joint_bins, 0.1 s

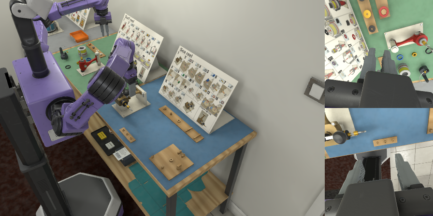R joints 156 35 50 121 -16 -88 79, 369 -116 257, 0 0 -100, 12 -99 0, 60. L joints 140 69 52 90 -30 -124 -49, 486 441 257, 0 0 -100, -94 34 0, 15. Torso joints 715. Base. Camera -10 -1050 1043, 38 64 -67, 86 -51 0

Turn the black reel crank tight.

done
